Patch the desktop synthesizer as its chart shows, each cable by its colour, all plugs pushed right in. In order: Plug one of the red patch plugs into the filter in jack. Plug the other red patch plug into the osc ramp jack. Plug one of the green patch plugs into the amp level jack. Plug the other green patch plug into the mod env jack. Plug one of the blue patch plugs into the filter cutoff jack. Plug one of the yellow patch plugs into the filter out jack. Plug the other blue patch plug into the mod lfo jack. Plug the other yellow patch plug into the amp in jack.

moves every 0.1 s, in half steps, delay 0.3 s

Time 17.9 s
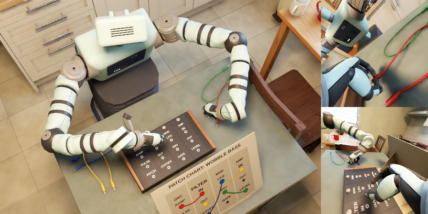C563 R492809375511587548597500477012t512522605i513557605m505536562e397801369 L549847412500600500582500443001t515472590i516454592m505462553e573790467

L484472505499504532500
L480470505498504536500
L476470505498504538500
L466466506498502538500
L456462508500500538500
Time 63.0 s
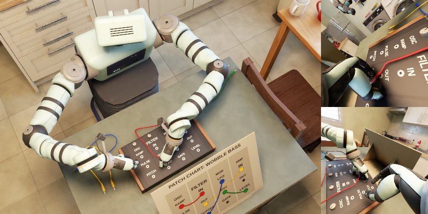C563 R470808351521587545591500458012t513522604i513556605m505537562e380800373 L501840360500600500539500592011t514477590i515444590m505464562e554801442

Lt500497500m500500497
Li500501501
Li500501501m500500497
hold
Lt500499500i500502500m500500497
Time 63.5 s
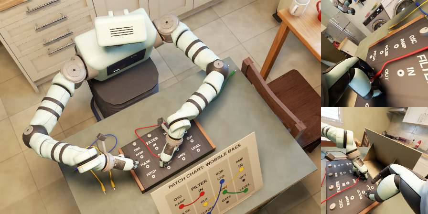C563 R470808351521587545591500458012t513522604i513556605m505537562e380800373 L501840360500600500539500592002t515472589i516450589m505463558e554801442

Lt500498500
Lt500497500i500503500m500499498
L502494504t500496499i500503500
L502490502m500499499
L500482502t501495498i501505498
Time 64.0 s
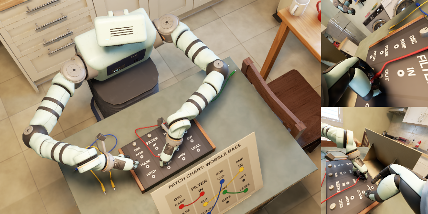C563 R470808351521587545591500458012t513522604i513556605m505537562e380800373 L501840360500600500539500592001t515471589i516451590m505463554e554801442

L500474504
L500472504
L500474504i501505498m500500499
L500484504
hold
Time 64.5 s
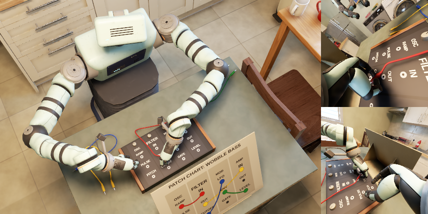C563 R470808351521587545591500458012t513522604i513556605m505537562e380800373 L501837360500600500539500592000t515470589i516452590m505462553e553799442

hold
hold
R504494510494496500500 L502494502496502494500
R507492518488492499500 L504490502493504488500
R513490529480486499500 L506486502489506479500
R518490537474482501500 L508484500485508471500
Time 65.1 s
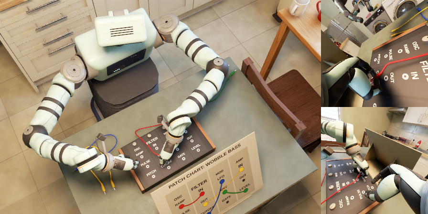C563 R470808351521587545591500458012t513522604i513556605m505537562e380800373 L501834360500600500539500592000t515470589i516453591m505462552e553798442

R520490541470480501500 L510484498485510467500
R518488543470478499500 L512484497486510465500
R518488541470478499500 L516484495484510465500
R518490541470478501500 L522486491486510465500
R520492543470478501500 L529486489488510465500
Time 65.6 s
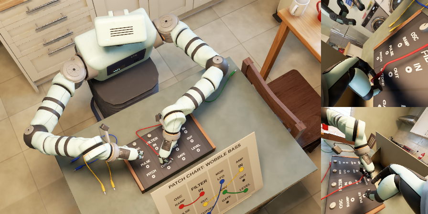C563 R474807358516594529596493472012t513522604i513556605m505537562e382799373 L503832359521597488545501589000t515470589i516453591m505462552e552794442

R520492543470478499500 L533488487486510465500
R518492543472478499500 L537486486486510465500
R518494541472478499500 L539486484488510465500
R518494541470478499500 L541482482488510465500
R518494543470478501500 L545478478488510465500
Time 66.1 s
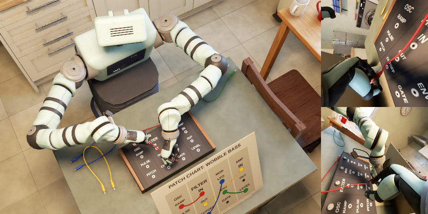C563 R479805368513599504599487496012t513522604i513556605m505537562e385798372 L511828355550582472554496584000t515470589i516453591m505462552e551791442

R518496543470478501500 L549476476488510463500
R518498541470478499500 L549474476488510463500e502496502
R518500541470478499500 L547472478488510465500
R516504541472478501500 L541472482490510466500
R516508541472480501500 L529470487490510464500
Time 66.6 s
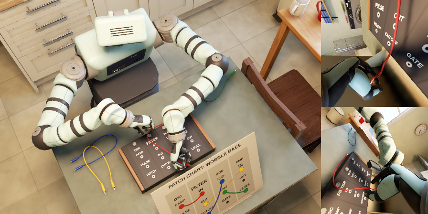C563 R484804378515596478597490520012t513522604i513556605m505537562e391797371 L524823348570558458559487580000t515470589i516453591m505462552e552791442

R514512539474482499500 L520470493490510464500
R511516531480484499500 L516468497490510466500
R507516520488490499500 L512468497490510466500
R503510512494496500500 L510468496490510464500
L508468498490508464500
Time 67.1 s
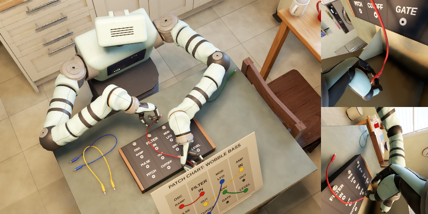C563 R488806388522587456591498541012t513522604i513556605m505537562e398797370 L534815343580527446560474576000t515470589i516453591m505462552e554789444

L504468500490508464500
R500496502 L502468502492510464500
L500468502492510464500
L500470502490508464500e500490504
L498472504490508464500
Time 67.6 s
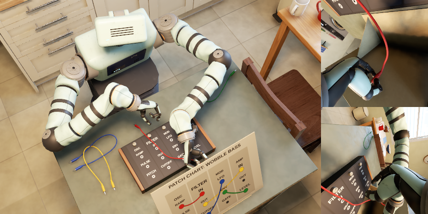C563 R489809390524584452589500545012t513522604i513556605m505537562e399798369 L536805341578494438555461574000t515470589i516453591m505462552e555788445

L494470504492508464500
L492472506492508466500
L492474508492508464500
L492474510492510464500
L490476508491508468500
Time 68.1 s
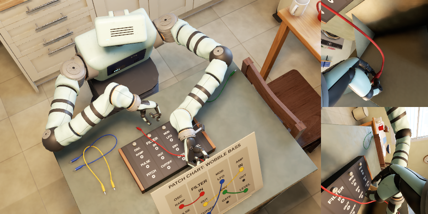C563 R490809390524585452589500545012t513522604i513556605m505537562e399798369 L535797341565463434546449573000t515470589i516453591m505462552e555785447

L492484506493504480500
hold
hold
hold
L494488508497504484500
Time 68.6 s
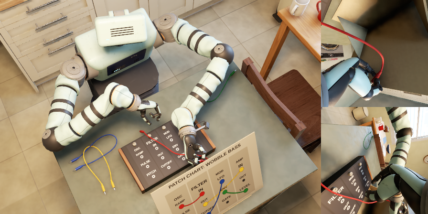C563 R490809390524585452589500545012t513522604i513556605m505537562e399798369 L532791342547442433535443574000t515470589i516453591m505462552e557784448

L485482511493508468500
L481480513492508464500
L479482513490508464500
L479484513490508464500e500492504
L479486515490508464500e498488504
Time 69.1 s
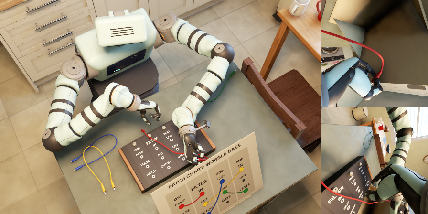C563 R490809390524585452589500545012t513522604i513556605m505537562e399798369 L531789343537435434530441575000t515470589i516453591m505462552e557783449

L475488517490508464500e500492504
L475492519490508464500
L475492519490510464500
L473492519490510466500
L473498521490508466500
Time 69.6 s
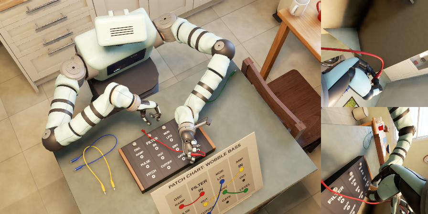C563 R490809390524585452589500545012t513522604i513556605m505537562e399798369 L524785347507421439515440579000t515470589i516453591m505462552e557780451

L473502521490508464500
L473504523488510463500
L473506523488510465500
L471508525488510465500
L471514529488510463500e496490502
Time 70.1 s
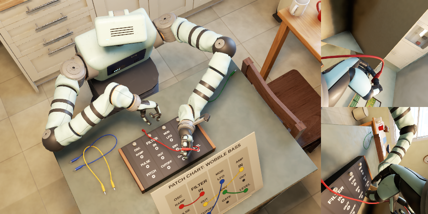C563 R490809390524585452589500545012t513522604i513556605m505537562e399798369 L515785352474419447501445584000t515470589i516453591m505462552e558778453

L470526537488510463500t500495499i501506497e496490502
L468536543488510465500
L468542545488510465500
L470544545488510465500
L472542543488512465500
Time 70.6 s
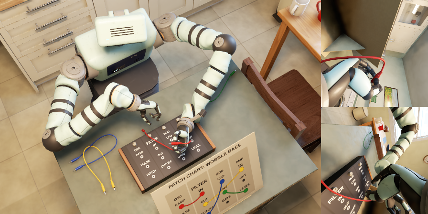C563 R490809390524585452589500545012t513522604i513556605m505537562e399798369 L506790359443428460492456590000t515470590i516453591m505462552e558776454

L474540541488512465500
L478538537486514465500
L483534533487514467500
L485532531487514467500e504506500
L485530529486514465500e508510502
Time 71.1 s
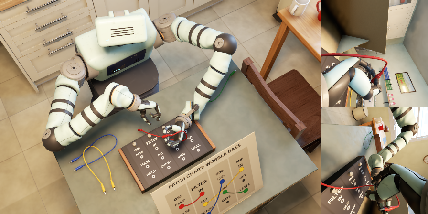C563 R490809390524585452589500545012t513522604i513556605m505537562e399798369 L498803371419447474489470595000t514470590i516453591m505462552e559776455

L487524523486514465500e504508500
L489518518485516467500e500504498
L489512514485516467500e500496502
L491508512487514469500e496492500
L494506510489512475500
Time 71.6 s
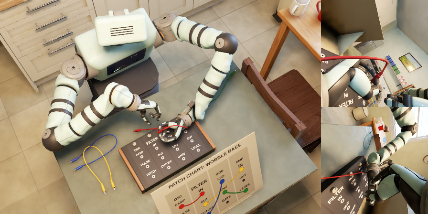C563 R490809390524585452589500545012t513522604i513556605m505537562e399798369 L493813380404473491495486599000t514470590i516453591m505462552e560777456

L494504508493508484500
L496502504496504492500
hold
hold
hold
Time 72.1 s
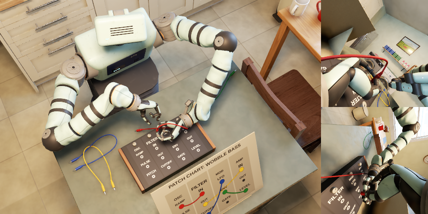C563 R490809390524585452589500545012t513522604i513556605m505537562e399798369 L491817383400497504505497600000t514470590i516453591m505462552e559774456

hold
hold
Lt502494498
L498496502
hold
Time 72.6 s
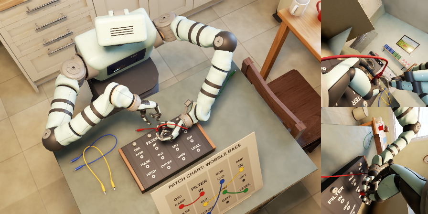C563 R490809390524585452589500545012t513522604i513556605m505537562e399798369 L491818382400498505505497600000t514470590i516453591m505462552e558774456

hold
hold
hold
hold
hold
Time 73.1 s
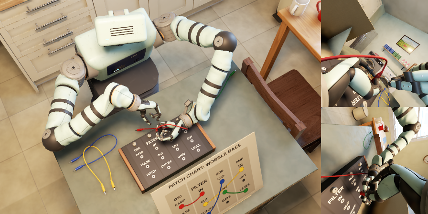C563 R490809390524585452589500545012t513522604i513556605m505537562e399798369 L491818382400498505505497600000t515470591i516453591m505462552e558774456

hold
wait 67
R502500496
R505502488502500502500
R509504480504500504500
R511506478
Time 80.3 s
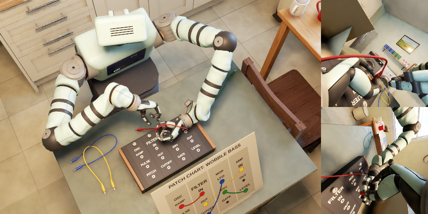C563 R490809390524585452589500545012t513522604i513556605m505537562e399798369 L491818382400498505505497600000t515470591i516453591m505462552e558774456

R509506480502500502500
R505502486 Lt500494497
R502500492
R502498496
R500498498
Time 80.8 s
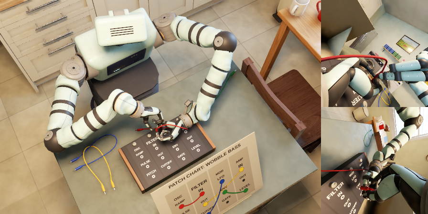C563 R492811384522587455589501545012t513522604i513556605m505537562e400800369 L491818382400498505505497600000t515470591i516453591m505462552e558774456

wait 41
Rt500501500i500499500
Rt500505500i500496500
R500496504
Ri500495500
Rt500504500i501495500
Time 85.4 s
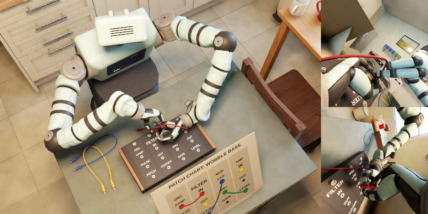C563 R492812383522586455589501545012t513522604i513556605m505537562e400801369 L491818382400498505505497600000t515470590i516453591m505462552e558774456

Ri501495500
Rt500503500i501495500
Rt500504500i500495500
Ri500495500
Ri500500499
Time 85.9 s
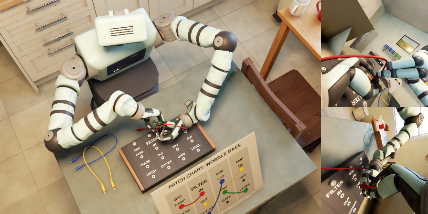C563 R492812383522586455589501545002t513528604i514549605m505537562e400801369 L491818382400498505505497600000t515470590i516453591m505462552e558774456

Rt500503499i501495498m500500499
Rt500506498i501492497m500500497
hold
Rt500506498m500500497
Ri501492497m500500497
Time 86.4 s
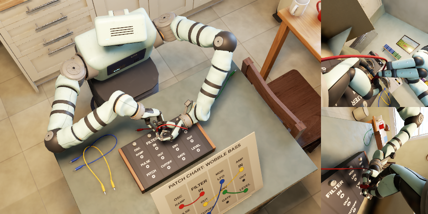C563 R492812383522586455589501545000t513531605i514547606m505537562e401801369 L491818382400498505505497600000t515470590i516453591m505462552e558774456

hold
Rm500500497
hold
hold
Rm500500498
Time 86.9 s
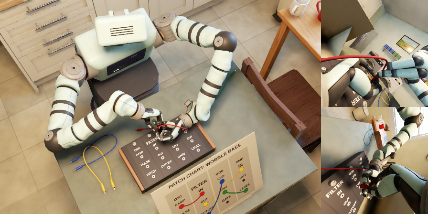C563 R492812383522586455589501545000t513531604i514545605m505537557e401801369 L491818382400498505505497600000t515470590i516453591m505462552e558774456

hold
Lt502495498
hold
hold
hold
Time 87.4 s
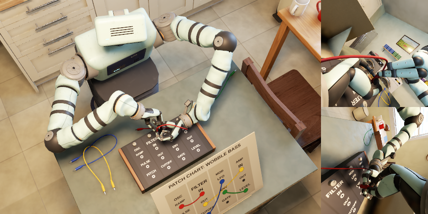C563 R492812383522586455589501545000t513531604i514545605m505537555e401801369 L491818382400498505505497600000t515470590i516453591m505462552e558774456

hold
hold
hold
hold
hold
